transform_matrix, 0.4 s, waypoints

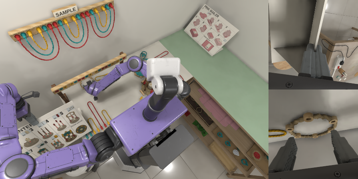R 574 106 54, 70 -2 -72, 2 100 0, 67. L 383 465 311, -45 2 -89, -89 3 45, 3. Base. Camera -25 215 1096, 31 -33 -89, -59 -80 9
right matrix: -0.718 0.024 0.696 0.574 0.018 1.000 -0.016 0.106 -0.696 0.001 -0.718 0.054; gripper: 0.067
left matrix: -0.034 -0.892 -0.451 0.383 -0.999 0.030 0.016 0.465 0.000 0.451 -0.892 0.311; gripper: 0.003
base: 0.000 0.000 0.000

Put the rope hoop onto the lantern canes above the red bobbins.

right matrix: -0.718 0.024 0.696 0.620 0.018 1.000 -0.016 0.103 -0.696 0.001 -0.718 0.021
left matrix: -0.031 -0.891 -0.453 0.384 -1.000 0.027 0.015 0.465 -0.001 0.454 -0.891 0.312; gripper: 0.000
